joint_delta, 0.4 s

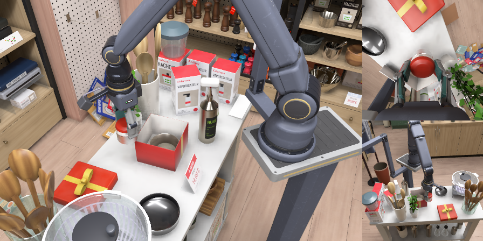R joints 39 29 9 110 -7 41 -41, 449 -211 147, 1 -1 -100, 26 -97 1, 55. Camera 532 431 761, -25 -68 -69, -94 34 0

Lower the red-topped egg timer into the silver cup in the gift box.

R607408520658502440327487
